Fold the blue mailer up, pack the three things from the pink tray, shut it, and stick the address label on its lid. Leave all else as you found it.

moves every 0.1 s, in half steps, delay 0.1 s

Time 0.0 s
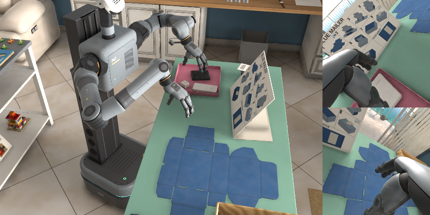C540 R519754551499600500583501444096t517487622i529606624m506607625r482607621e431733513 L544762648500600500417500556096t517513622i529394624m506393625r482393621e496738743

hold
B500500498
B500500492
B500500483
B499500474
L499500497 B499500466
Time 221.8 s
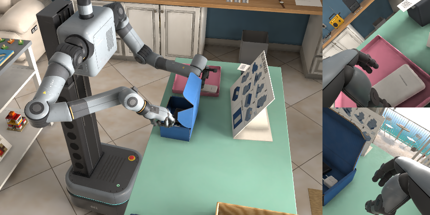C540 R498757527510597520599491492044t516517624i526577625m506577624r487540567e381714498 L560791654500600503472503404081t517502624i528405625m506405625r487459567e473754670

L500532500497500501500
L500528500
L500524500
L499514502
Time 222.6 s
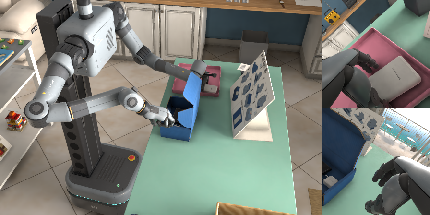C540 R498757527510597520599491492044t516517624i526577625m506577624r487540567e381714498 L560800653500600501472501404081t517502624i528404625m506405624r487459567e472754669

Lt500490500i499508500m500510501
Lt500501500i499510499m500512500
Lt500504500i499510500m500512500
Lt500505500i499510500m500512500
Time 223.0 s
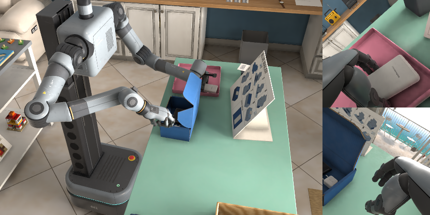C540 R498757527510597520599491492044t516517624i526577625m506577624r487540567e381714498 L560800654500600501472501404070t517499624i527414625m506412624r487459567e472754669

Lt500491500i500501500m500501500
Lt501479500i500503500m500503500r500500497
Lt501469498i499508499m500508498
Lt502468497i499514499m500513498r500500497
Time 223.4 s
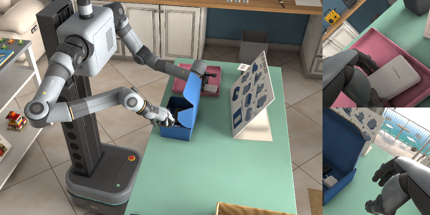C540 R498757527510597520599491492044t516517624i526577625m506577624r487540567e381714498 L560800653500600501472501404064t517496624i527416625m506416624r487459565e472754669

Lt502468496i499518498m500517497r500500497
Lr500500497
Lr500500497
Lt503468496r500500497
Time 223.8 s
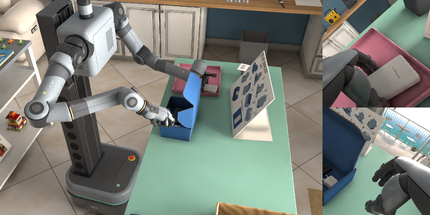C540 R498757527510597520599491492044t516517624i526577625m506577624r487540567e381714498 L560800653501600501472501404062t516495624i527417625m506416624r487459561e472754669

L497492501
L491462504r500499498
L485432505500502500500
L479420504500504500500e497500520
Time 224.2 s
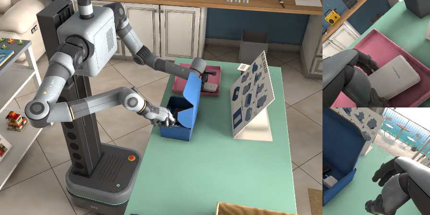C540 R498757527510597520599491492044t516517624i526577625m506577624r487540567e381714498 L559795654500600500472500404062t516495624i527417625m506416624r487459558e471755670

L471428498500512500500r500499499
L454442491500528500500
L441456485500540500500
L433470483500546500500
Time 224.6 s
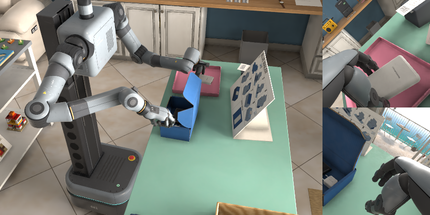C540 R498757527510597520599491492044t516517624i526577625m506577624r487540567e381714498 L551781653500600500458500409062t516495624i527417625m506416624r487458557e468756675

L433480480500548500500
L435484479500548500500
L445486483500540500500e458500545
L470492491500520500500
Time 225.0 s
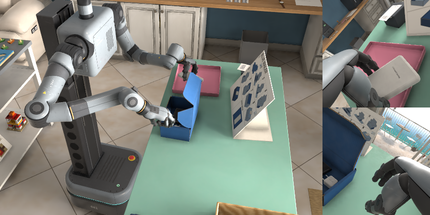C540 R498757527510597520599491492044t516517624i526577625m506577624r487540567e381714498 L536777649501600500429500429062t516495624i527417625m506416624r486458557e456759685

hold
L500498500499500502500
hold
L500498500
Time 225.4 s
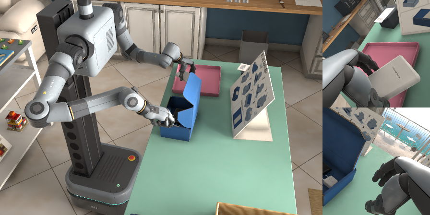C540 R498757527510597520599491492044t516517624i526577625m506577624r487540567e381714498 L534776648500600500425500433062t516495624i527417625m506416624r486458557e453759689

L490498489500506500500
L467494461500526500500
L447492437501542498500
L437490426501546498500e484498518
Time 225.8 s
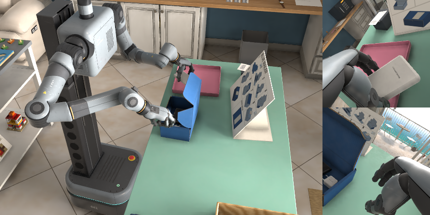C540 R498757527510597520599491492044t516517624i526577625m506577624r487540567e381714498 L530776643500600500418500443062t516495624i527417625m506416624r486458557e452759689

L439490423500546500500e493496515
L444492419499548502500e500498504
L452494414499548502500e508500495
L461496406500546500500e522502483
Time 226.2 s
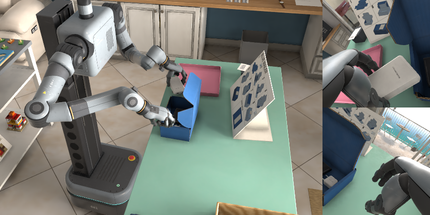C540 R498757527510597520599491492044t516517624i526577625m506577624r487540567e381714498 L518774628500600500404500471062t516495624i527417625m506416624r486458557e450758692

L470498400500544500500e532502470
L477500397499542502500t504468496r500499499e536502461
L490500398497540501500e539500456
L512502404497538501500e547496454
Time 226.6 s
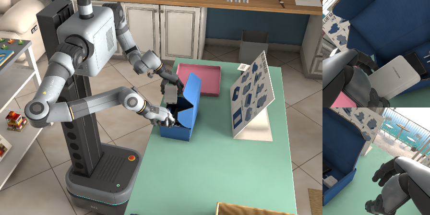C540 R498757527510597520599491492044t516517624i526577625m506577624r487540567e381714498 L511774604500600501400500508062t517495624i527417625m506417624r486457557e456759686

L537510420498530499500e549490458
L561524443498520499500
L564540469497510501500
L543554487497504501500
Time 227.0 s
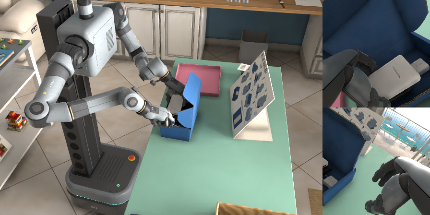C540 R498757527510597520599491492044t516517624i526577625m506577624r487540567e381714498 L520778589500600501404500527062t518495624i527417625m506417624r486457556e465757677

L522562495
L510558499
L506548501
L504536500
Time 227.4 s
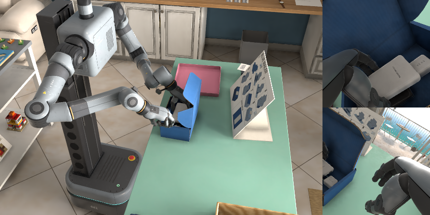C540 R498757527510597520599491492044t516517624i526577625m506577624r487540567e381714498 L524791588500600500404500528062t518495624i527417625m506417624r486457556e466757677

L502524501
L500510500
hold
Lt501467496m500515497
